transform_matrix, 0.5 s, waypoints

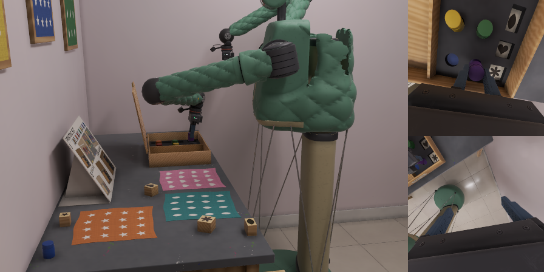R 321 -586 393, 0 0 -100, 0 -100 0, 110. L 505 -299 76, 17 5 -98, 25 -97 0, 32. Base. Camera 223 1929 635, 9 -97 -24, -100 -9 -1
right matrix: 1.000 0.000 -0.002 0.321 0.000 -1.000 0.002 -0.586 -0.002 -0.002 -1.000 0.393; gripper: 0.110
left matrix: 0.954 0.248 0.170 0.505 0.244 -0.969 0.047 -0.299 0.176 -0.003 -0.984 0.076; gripper: 0.032
base: 0.000 0.000 0.000

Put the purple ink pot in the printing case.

right matrix: 1.000 0.000 0.000 0.321 0.000 -1.000 0.001 -0.586 0.000 -0.001 -1.000 0.393
left matrix: 0.954 0.248 0.170 0.505 0.244 -0.969 0.047 -0.298 0.176 -0.003 -0.984 0.067; gripper: 0.024
